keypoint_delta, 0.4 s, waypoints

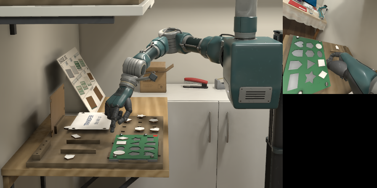R -74 492 1623, 4 100 -3, -63 0 -78, 0, tips 37 81 95, 29 114 120, 5 39 73, -8 37 75, -25 37 74. Base. Camera 571, 0 23 97, 100 1 0

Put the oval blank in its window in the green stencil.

R498500503500501500500501500t496496500i500496502m500501491r498501484l503500481 B500500500
